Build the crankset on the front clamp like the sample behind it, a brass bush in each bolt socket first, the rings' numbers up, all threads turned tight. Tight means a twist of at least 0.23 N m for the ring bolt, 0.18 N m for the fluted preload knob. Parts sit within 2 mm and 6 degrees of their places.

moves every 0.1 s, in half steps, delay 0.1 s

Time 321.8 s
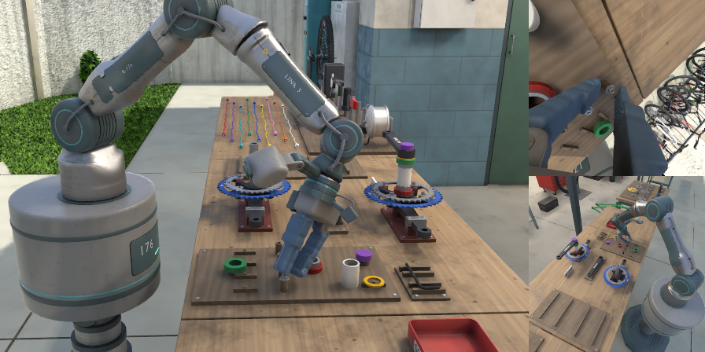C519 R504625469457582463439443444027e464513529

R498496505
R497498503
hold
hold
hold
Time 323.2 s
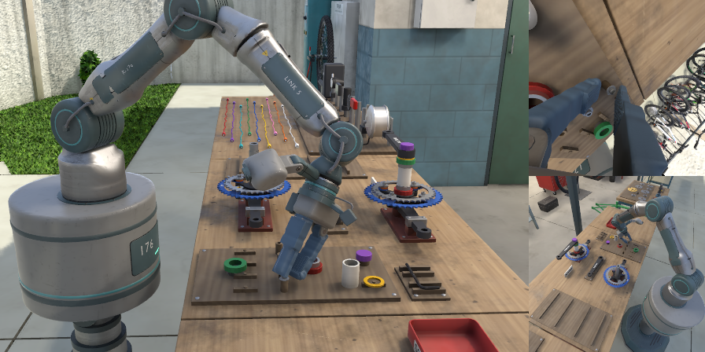C519 R503626469457582463439443444027e464513529

R498508501
hold
hold
R499496503500500500488
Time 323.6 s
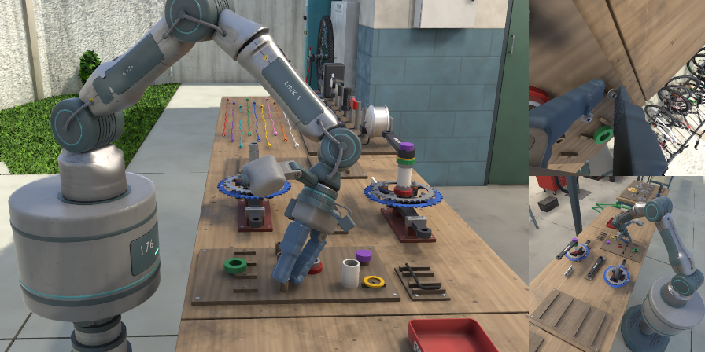C519 R502628469457582463439443444021e465514528

hold
hold
hold
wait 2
R498492501
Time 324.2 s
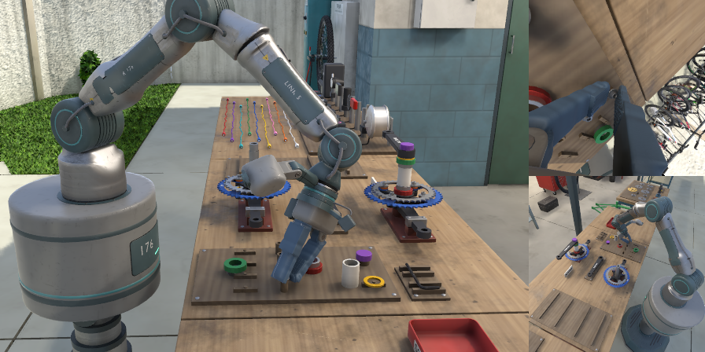C519 R503628469457582463439443444013e465514528

R498486501
R497474503
R497466503
R499460503
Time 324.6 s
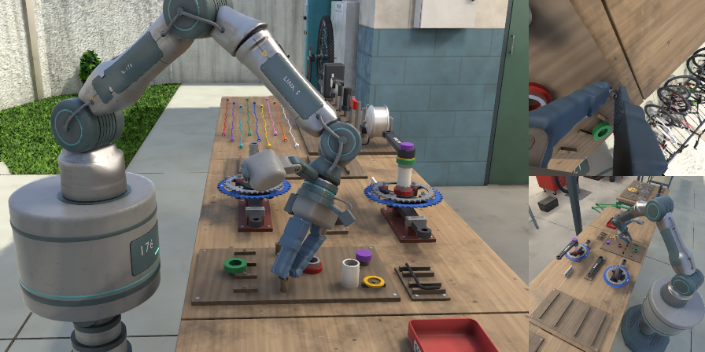C519 R502625469457583463439444444013e464513528

R500462504
R506474524
R512486549498500501500
R522490584
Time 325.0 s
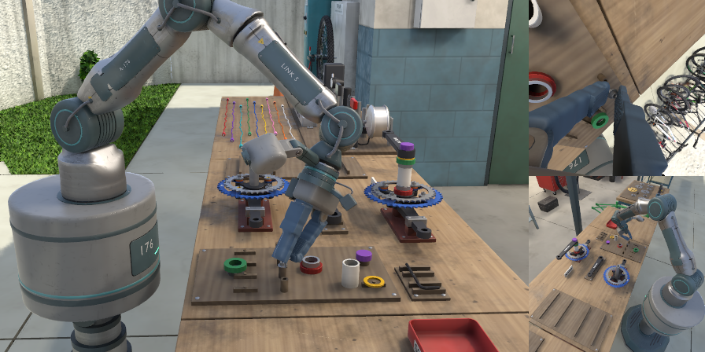C519 R503619470458583463439444444013e462509531

R530488613
R533486627
R533486627501502502500
R533486625501502502500
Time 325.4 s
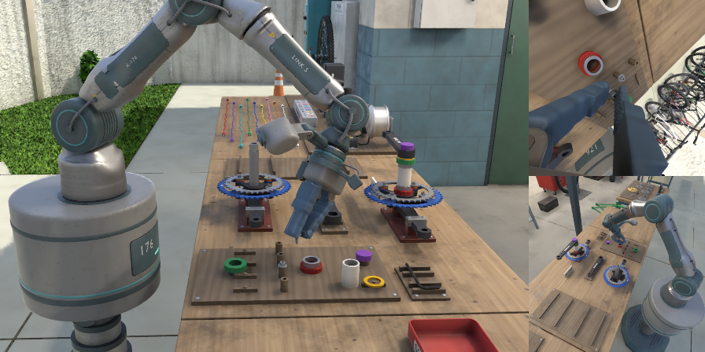C519 R509617491457582461440442445013e464507542

R531486626501500502500
R522486630
R509486631500500500500
R494486630
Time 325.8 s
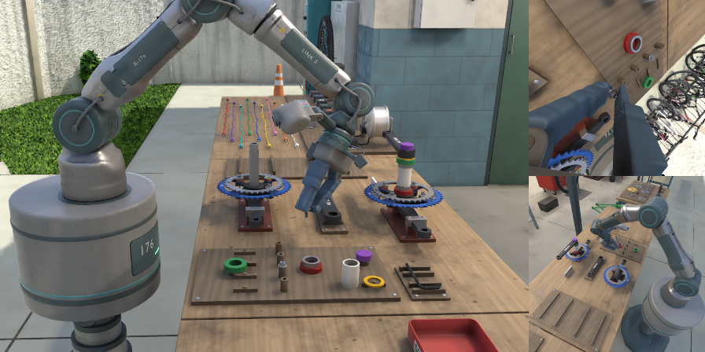C519 R516614521456581461440441445013e467507555

R480488628501502502500
R463486624
R453486621501502502500
R446486620
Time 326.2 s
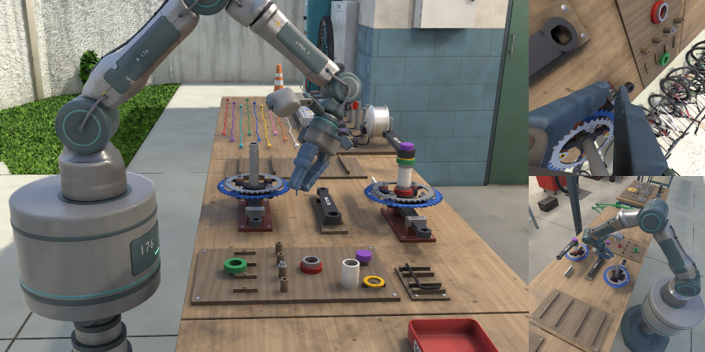C519 R513612545456580460440440446013e465503568

R443488617501500502500
R441488613
R444488610502502504500
R450490594
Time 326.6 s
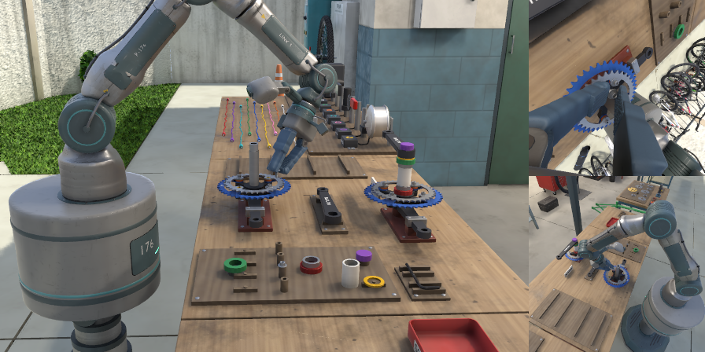C519 R502610570456580459441440447013e458498580

R462498574
R475510545
R487518521
R495514504
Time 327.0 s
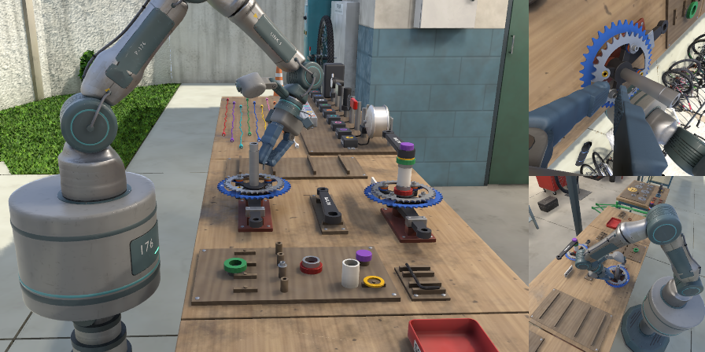C519 R495610586455579459441439447013e454498588

R497504499500500500500
hold
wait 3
R497498497
R498498494
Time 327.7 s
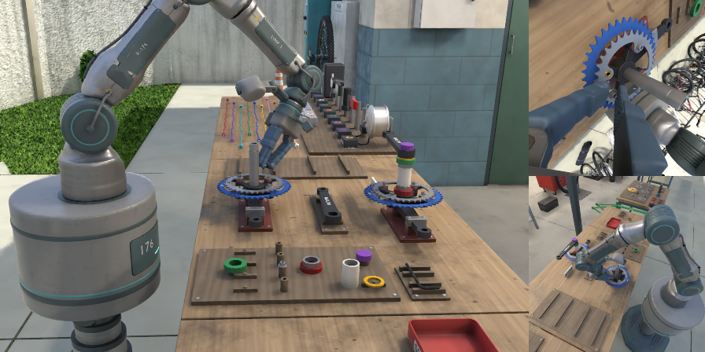C519 R494612587454579459441439447013e455499588

hold
hold
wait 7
R500498496
R503498492
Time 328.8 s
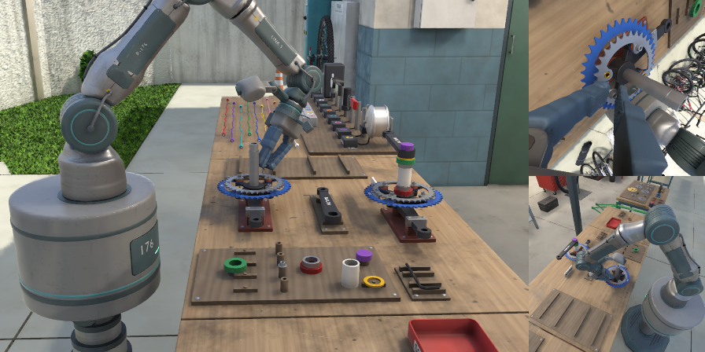C519 R494612586454579459441439447013e455498588

R505498491
R505498491
R504500490
R504500490
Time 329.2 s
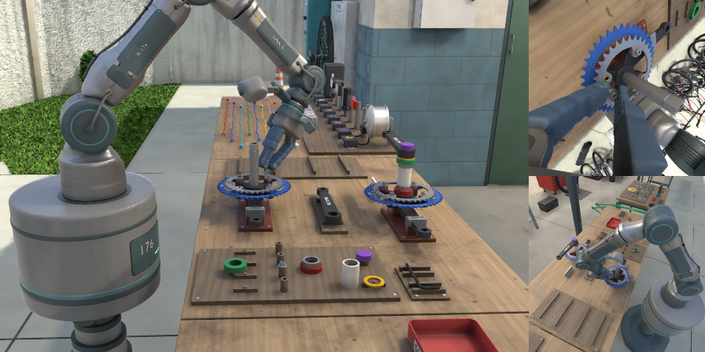C519 R496612585454579459441439447013e456499588

R504500490
R503500492
R502500495
R502500495
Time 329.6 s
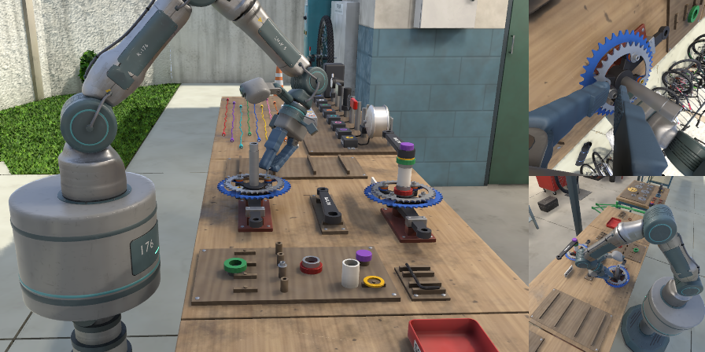C519 R497612583454579459441439447013e457499587

R500502496
hold
R497502499
R497502499
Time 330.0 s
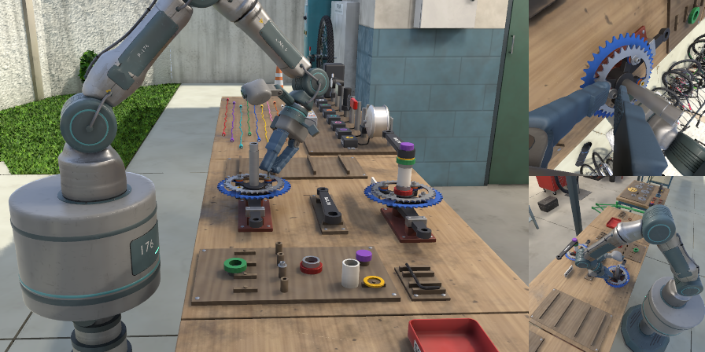C519 R498613582454579459441439447013e458500587

R497502499
R497502499
hold
R497500499
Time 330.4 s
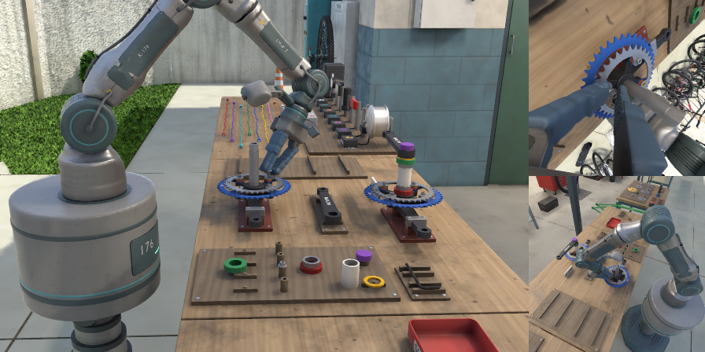C519 R498614582454579459441439447013e458500587

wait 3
R497498499500500500510
R497498499500500500505
hold
hold
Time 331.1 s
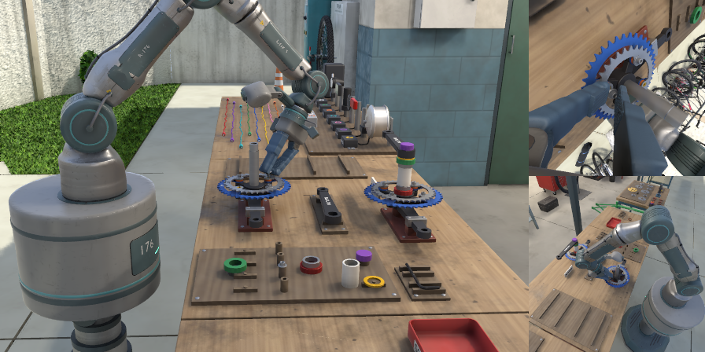C519 R498615582454579459441439447014e459501587

R497498499504500494500
R497498497515500483500
R500498494527500471500
R502498488538500460500
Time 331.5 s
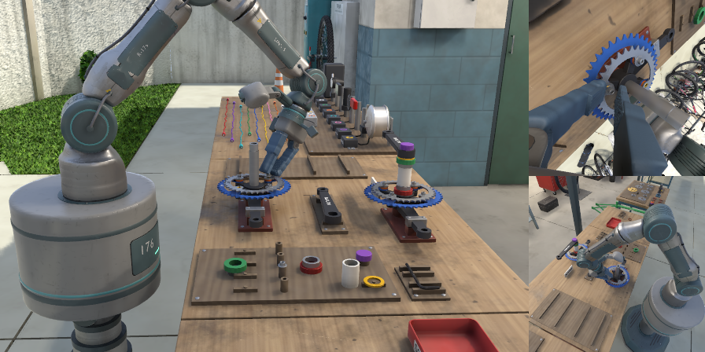C519 R498615583456581461440441446018e456498585

R506502484542500454506
R509506481542500454500
R511506485534500462500
R509504490523500473500
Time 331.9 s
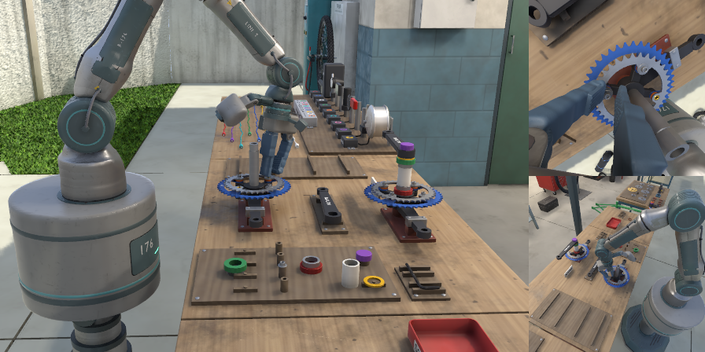C519 R499616580487598489427482434024e440486575

R508502499511500485500
R510502509504500494500
R497500525
R467498546
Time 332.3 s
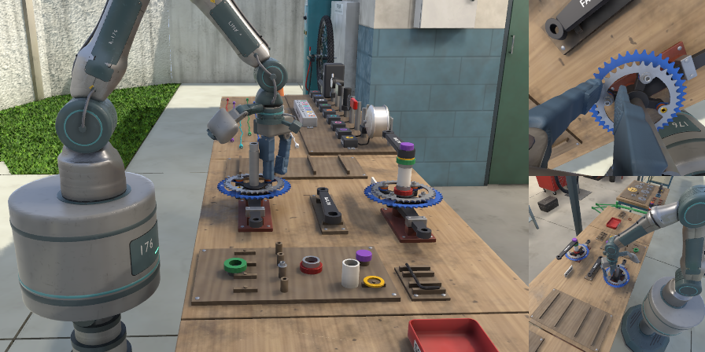C519 R501617579500600500426500433024e435484571

R455498553
R465498530
R494498490
R528498454
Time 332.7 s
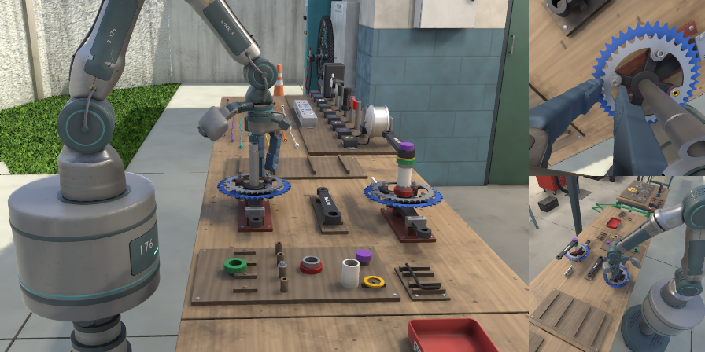C519 R494617586500600499426500433024e431482574

R545498451
R535498479
R502498516
R465496547
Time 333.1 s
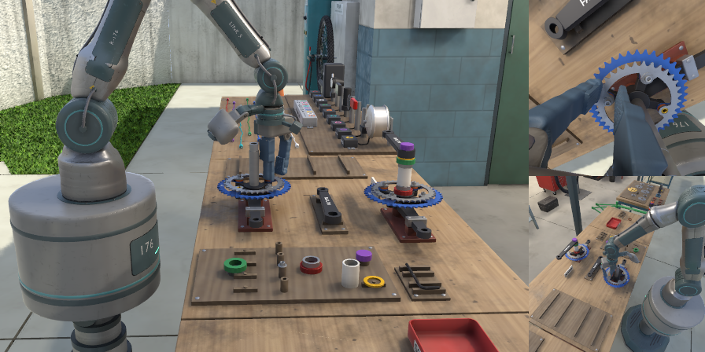C519 R501617579500600500426500433024e436484571

R452496557
R465496530
R494498490
R528500454
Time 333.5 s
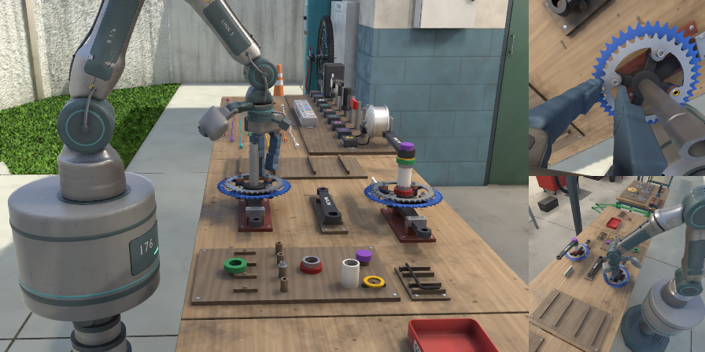C519 R494617586500600499426499433024e431482574

R545498451
R535498479
R502498516
R466498549
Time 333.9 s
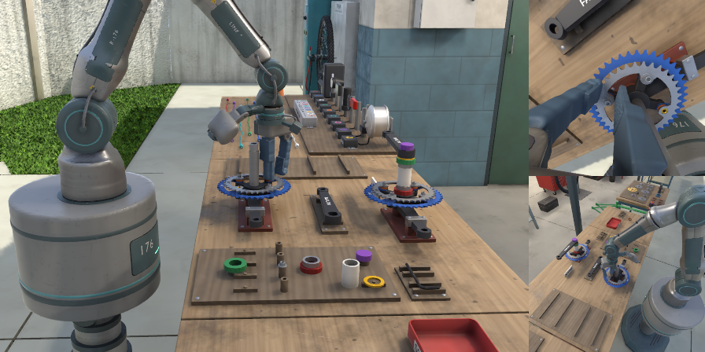C519 R501617579499600500426500433024e436484571

R452498557
R463496531
R494496490
R528498454
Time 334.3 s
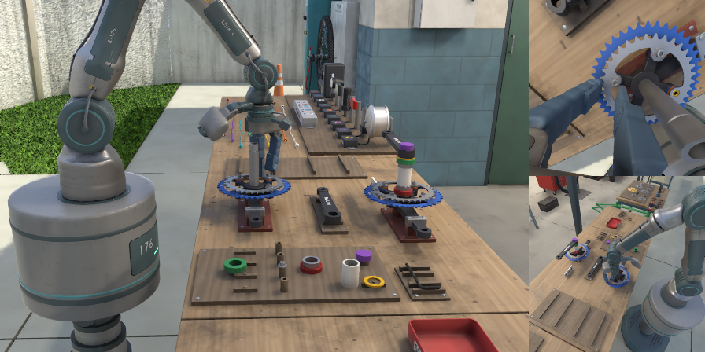C519 R495617586500600499426499433024e431482574

R545500451
R533500480
R503498518
R466496549
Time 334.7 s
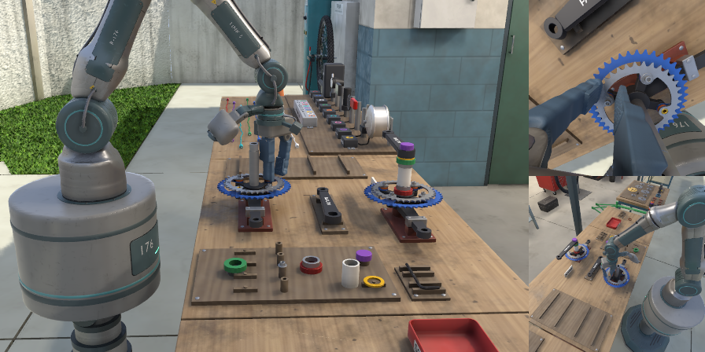C519 R501618579500600500426500433024e436484571

R452496557
R465496530
R482496503
hold
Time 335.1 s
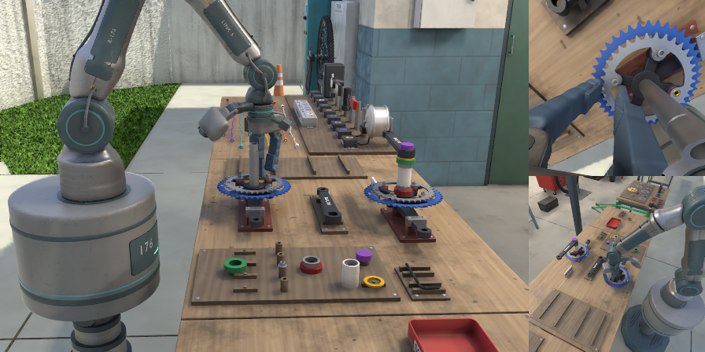C519 R494617586500600499426499433024e431482574

hold
hold
R524498468
R547498446
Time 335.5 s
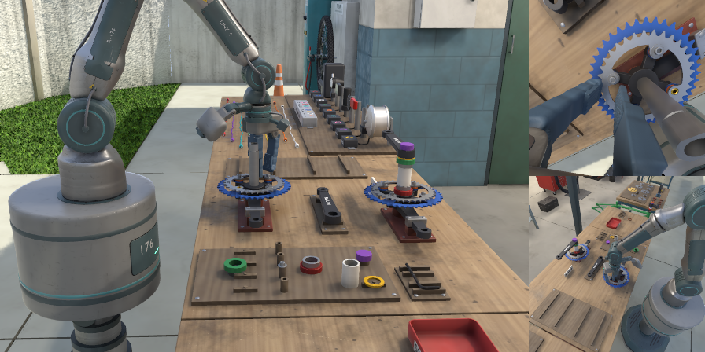C519 R494617586500600500426500433024e431482573

R545500462
R520498500
R479496539
R452496557
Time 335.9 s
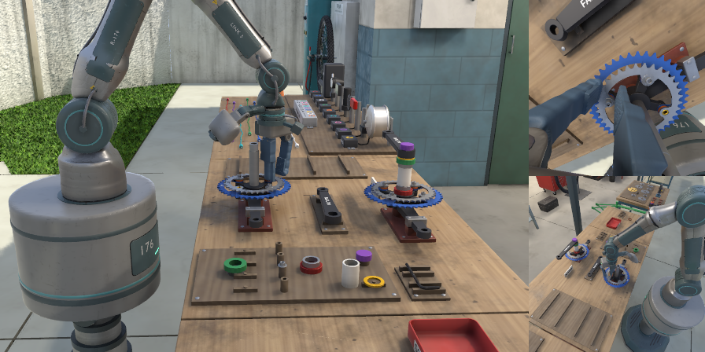C519 R501618579499600500426500433024e436484571

R457496542
R479498507
R514500466
R542498446
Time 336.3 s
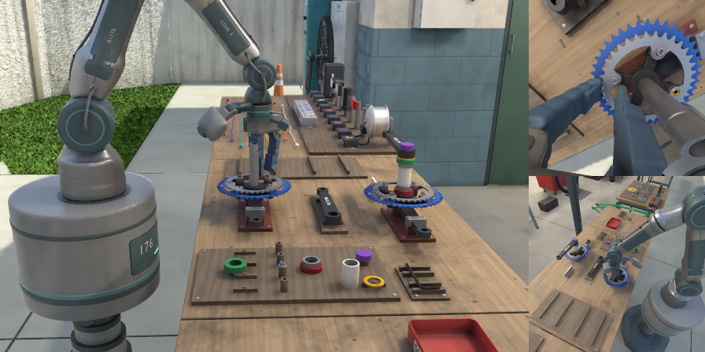C519 R494618586500600499426499433024e431482574

R541498463
R520498500
R479496539
R452496557
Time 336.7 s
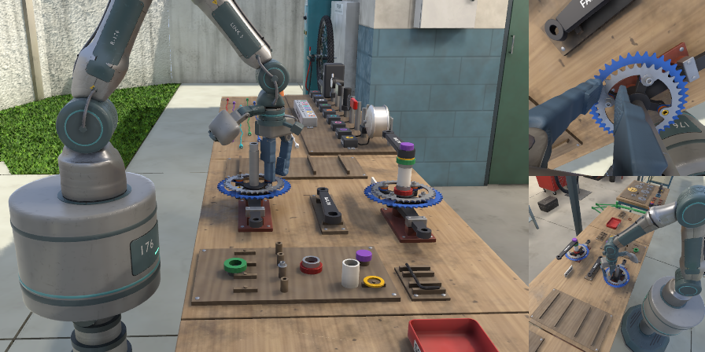C519 R501618579499600500426499433024e436484571

R458496544
R479498507
R513500464
R542498446
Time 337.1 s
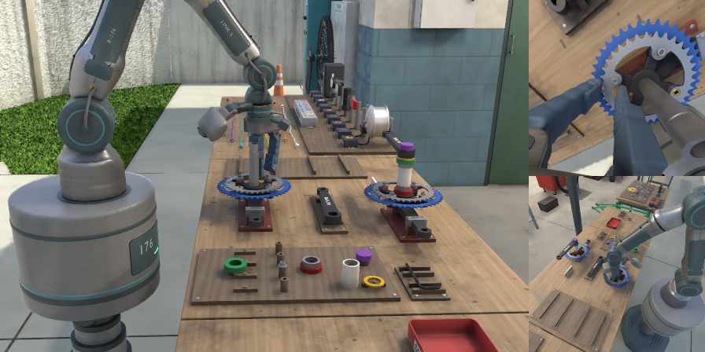C519 R494618586500600499426499433024e431482574

R542498465
R518496501
R479496539
R452496557
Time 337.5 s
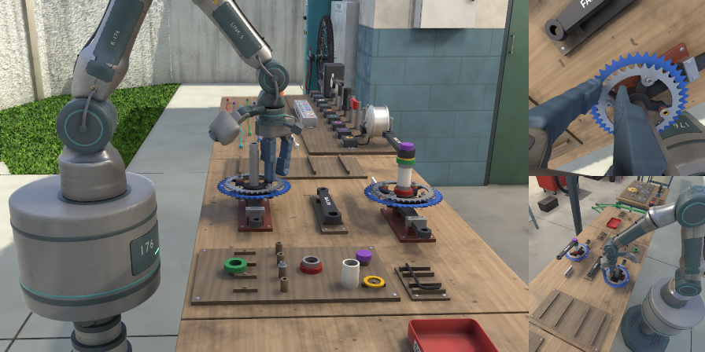C519 R501618579499600500426499433024e436484571

R458496544
R478496509
R512498467
R540498446
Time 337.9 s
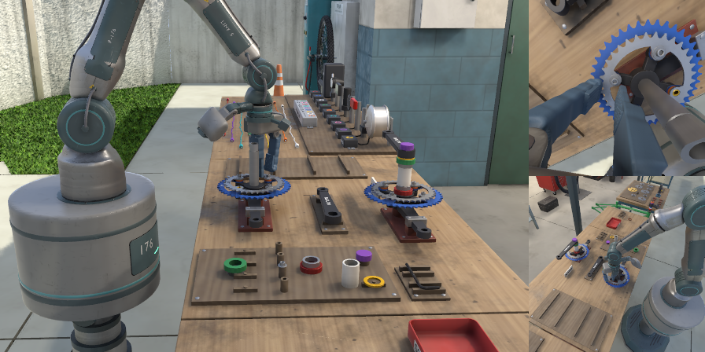C519 R494618586500600499426499433024e431482574

R542498465
R520498500
R479496537
R450498558
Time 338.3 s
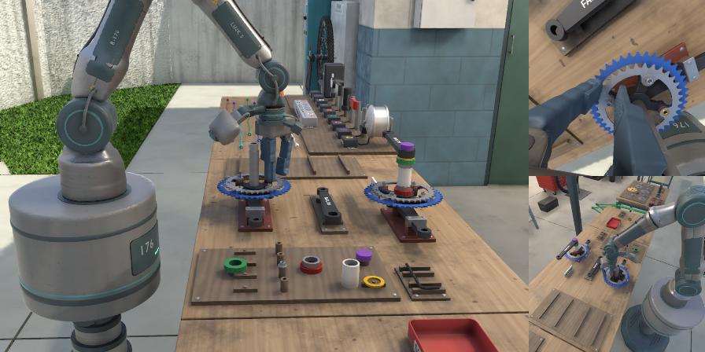C519 R502618579499600500426499433024e436484571

R453500539
R476498499
R514498460
R542498444
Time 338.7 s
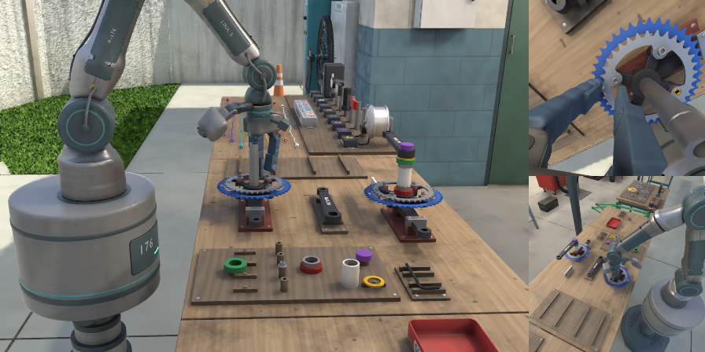C519 R494618586500600499426500433024e431482574

R542498465
R520498502
R481496538
R452496557
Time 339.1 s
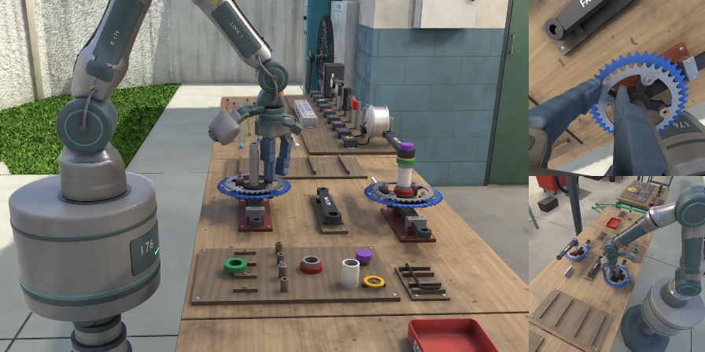C519 R501618579499600500426499433024e436484571

R453496548
R469498515
R488500492
hold
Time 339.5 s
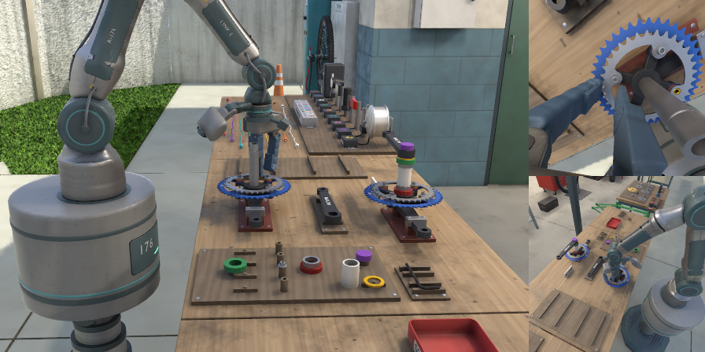C519 R494617587500600499426500433024e431482574

hold
hold
R497480499
R500468496500502500500
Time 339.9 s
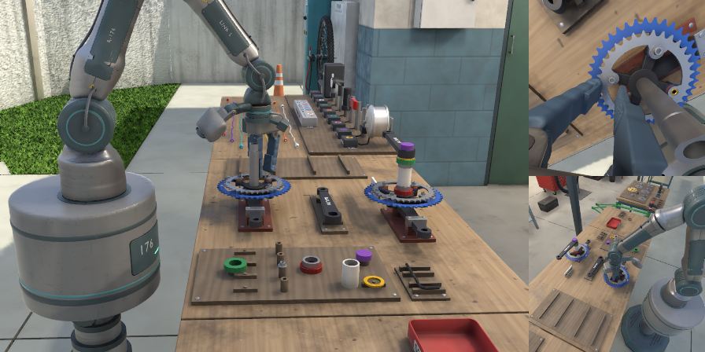C519 R494618585500600500426500433024e431482573

R514474481499506503500
R530492462496512506503
R556504436493520509500
R574506417492526512500
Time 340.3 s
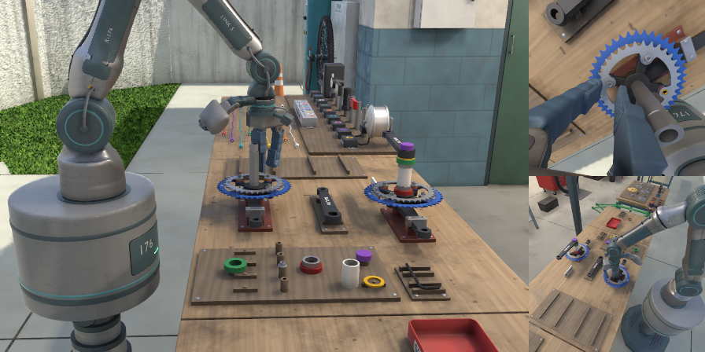C519 R497614582498600499423497436026e431482572

R582506405490528513500
R581506403490530513500
R581506403491530515500
R578506402491530515500
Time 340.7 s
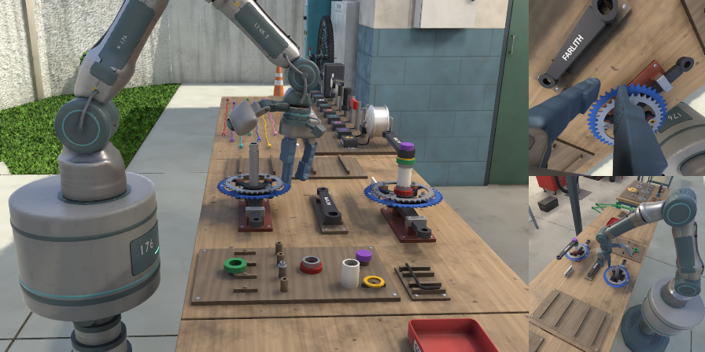C519 R513615563487599494413486454027e448490566

R569506395492532516500
R551506388492534516500
R522508380494536518500
R494506377494534518500
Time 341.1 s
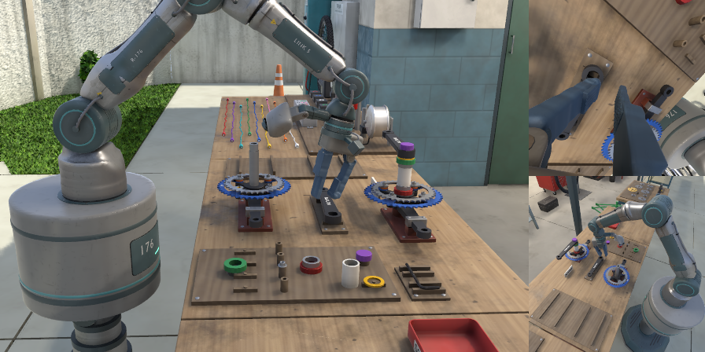C519 R527617544474596494407474473027e465504556

R466506378497532519500
R447506383497532519500
R438506387498530516500
R437504390500530515500
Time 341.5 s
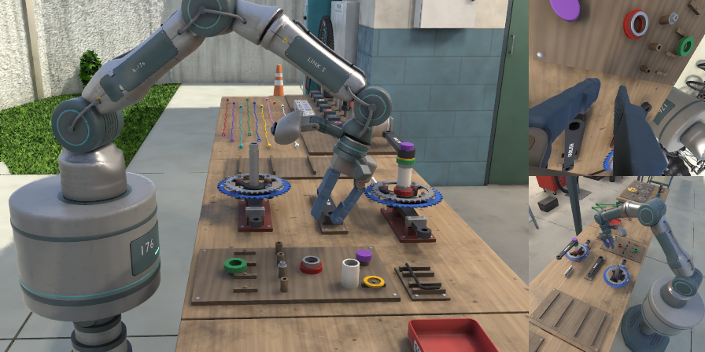C519 R522619515458591501409458500027e470513541

R436504394501528517500
R441504399501528517500
R449506413502524514500
R458510431502518510500
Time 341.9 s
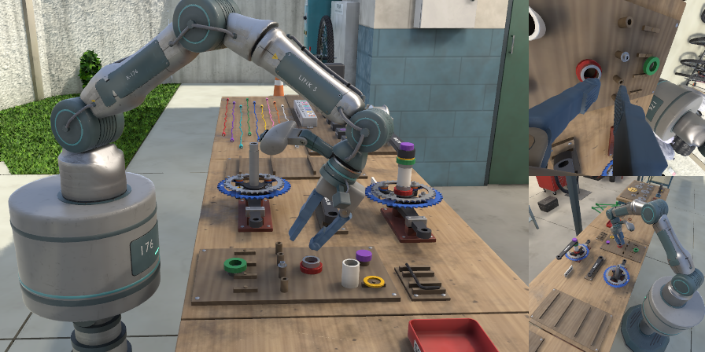C519 R509620493449585512417448518027e468520526

R475516461500510506500
R488520486
R496514500
R498504501498500501500
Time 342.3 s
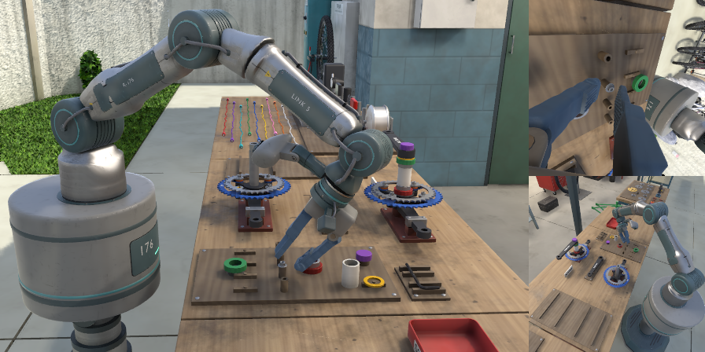C519 R504624483446582518422443525027e468525518

hold
hold
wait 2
R498496505
R499496507
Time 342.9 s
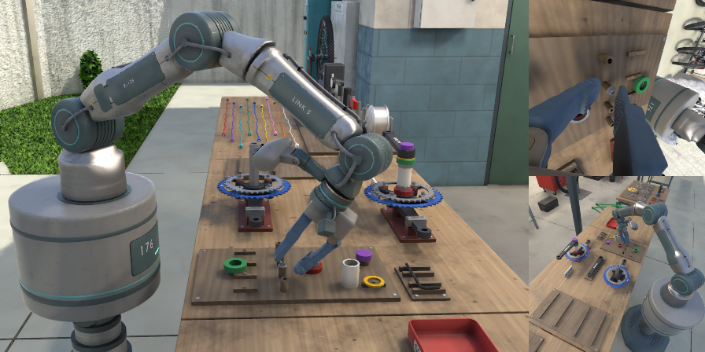C519 R503625482446582518422443526027e468526518

hold
hold
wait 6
R495502504500500500493
R493506505
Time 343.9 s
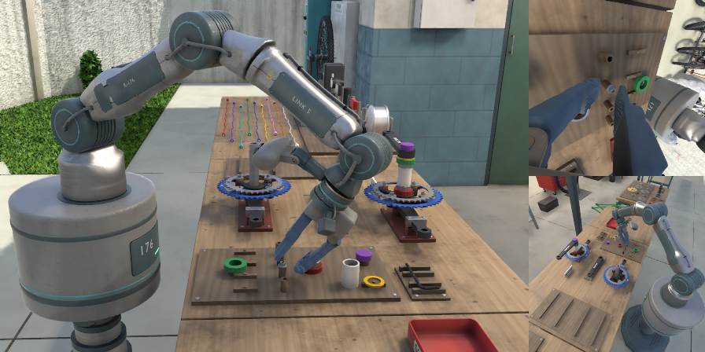C519 R503625483446582518422443525027e468526518

R491512504
R491514504
R493510503
R497506503
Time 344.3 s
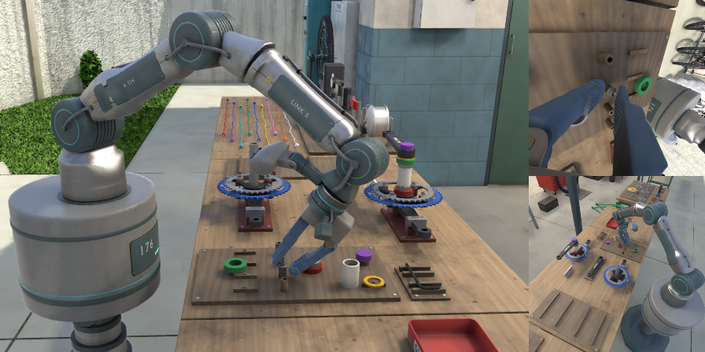C519 R502627484446582518422443525020e468526518

hold
hold
R497498503500500500489
hold
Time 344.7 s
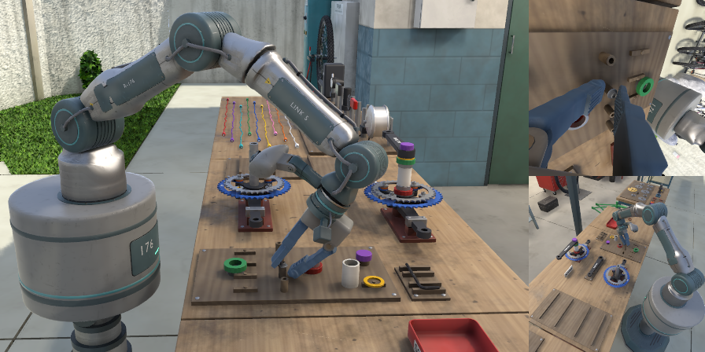C519 R502628484446582518422443525020e468526517

hold
hold
hold
R501496502500500500495
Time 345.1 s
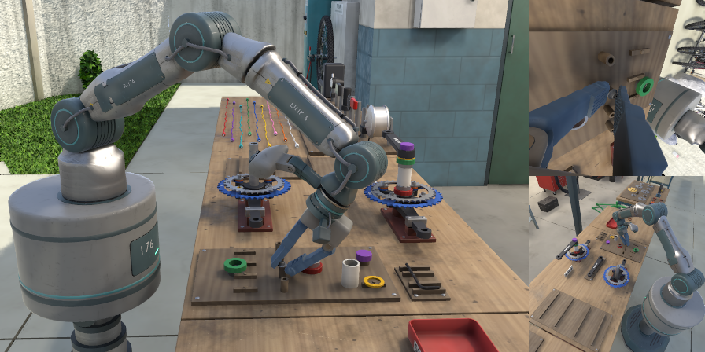C519 R502629484446582518422443525014e468526517

hold
R499496503499500498500
hold
hold
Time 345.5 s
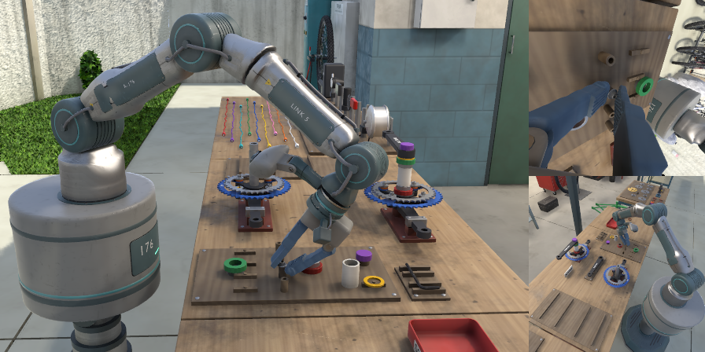C519 R502629484446582518422443525013e468526517

R499494503
R498486501
R498474501
R497464503
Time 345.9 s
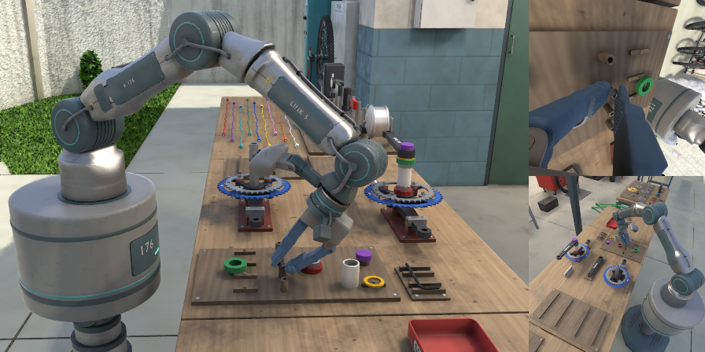C519 R502627484446582518422443525013e468526518

R497460503
R497464508
R494474526501502502500
R486482556501506502500
